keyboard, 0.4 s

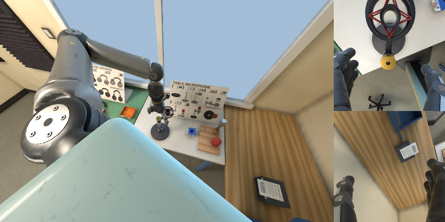R 639 346 -126, 0 100 0, -79 0 62, 126, tips 0 -75 145, 23 74 147, 0 74 147, -23 74 147. L -51 591 372, 0 100 -1, 70 -1 -71, 116, tips 0 69 145, 23 -67 147, 0 -64 147, -23 -67 147. Base. Head 38 55. Camera 819, 0 82 57, 100 0 0

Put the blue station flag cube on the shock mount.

L> d80 r33 s5 q13 x27 thumb 0 -9 1 index 0 14 0 middle 0 14 0 ring 0 14 0
